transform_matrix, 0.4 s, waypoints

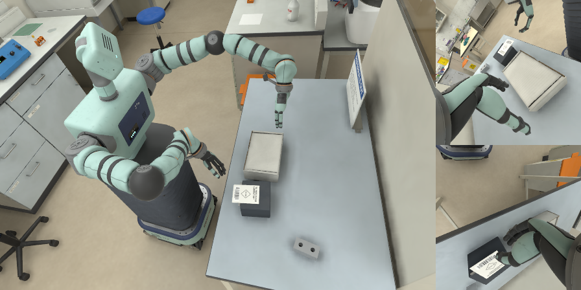R 453 -69 914, 67 -52 -52, 7 75 -65, 26, tips 13 20 104, 18 59 105, 4 58 106. L 634 217 975, 2 16 -99, -7 99 15, 81, tips 13 8 104, 18 -87 105, 3 -87 105. Base. Camera 735 -526 1762, -31 55 -78, 94 31 -16
right matrix: -0.736 0.073 0.673 0.453 -0.402 0.753 -0.521 -0.069 -0.545 -0.653 -0.525 0.914; gripper: 0.026; thumb: 0.013 0.020 0.104; index: 0.018 0.059 0.105; middle: 0.004 0.058 0.106
left matrix: -0.997 -0.069 0.024 0.634 -0.065 0.986 0.156 0.217 -0.034 0.154 -0.987 0.975; gripper: 0.081; thumb: 0.013 0.008 0.104; index: 0.018 -0.087 0.105; middle: 0.003 -0.087 0.105
base: 0.000 0.000 0.000

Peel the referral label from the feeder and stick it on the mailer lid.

right matrix: -0.500 -0.147 0.853 0.456 -0.757 0.552 -0.349 -0.091 -0.419 -0.821 -0.387 0.906; thumb: 0.013 0.019 0.105; index: 0.018 0.058 0.105
left matrix: -0.997 -0.069 0.024 0.634 -0.065 0.986 0.156 0.217 -0.034 0.154 -0.988 0.975; thumb: 0.013 0.008 0.105; index: 0.017 -0.087 0.105; middle: 0.004 -0.087 0.105
